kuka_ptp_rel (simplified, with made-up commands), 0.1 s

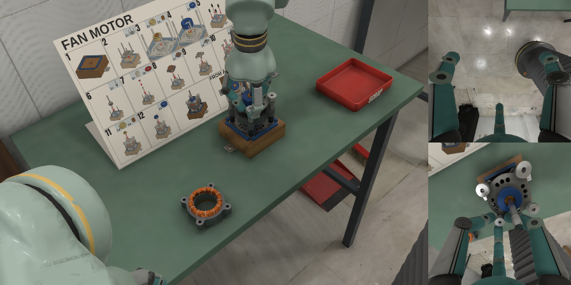R joints 102 37 -104 85 -111 100 10, 563 -231 126, 1 1 -100, -100 -10 -1, 19, tips 0 -17 147, 15 10 146, -17 7 146. L joints 114 43 -104 85 -112 115 -88, 539 290 231, 0 0 -100, 0 -100 0, 142, tips 0 82 147, 71 -41 147, -71 -41 147. Torso joints 349. Base. Camera 377 362 676, 29 -63 -72, -93 -35 -7

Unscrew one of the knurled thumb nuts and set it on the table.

R: PTP_REL {A1 -0.80, A2 0.21, A3 1.33, A4 -0.09, A5 -1.02, A6 0.95, A7 12.07}
